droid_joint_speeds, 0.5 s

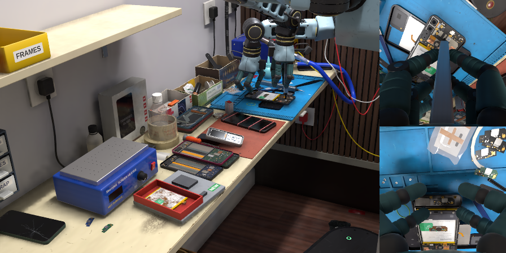R joints 43 3 -55 67 33 -89 124, 507 -12 21, 8 2 -100, 24 -97 0, 34, tips 19 -26 110, 19 25 110, -19 25 110, -19 -25 110. L joints 93 7 -118 99 -97 65 -127, 381 -19 77, 8 4 -100, -75 66 -3, 7, tips 19 13 131, 19 -10 131, -19 -5 130, -19 5 130. Torso joints 690. Base. Camera -528 1255 645, 66 -62 -42, -70 -71 -5

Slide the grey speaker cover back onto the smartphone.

[0.01, -0.03, 0.01, 0.01, 0.04, -0.12, 0.02, 0.55, 0.000, -0.017, 0.014, 0.000, 0.016, 0.015, 0.000, 0.016, 0.013, 0.000, -0.017, 0.014, 0.00, 0.00, 0.00, 0.00, 0.00, 0.00, 0.00, 1.00, 0.000, 0.000, 0.000, 0.000, 0.000, 0.000, 0.000, 0.000, 0.000, 0.000, 0.000, 0.000, 0.000, 0.000, 0.000, 0.000]
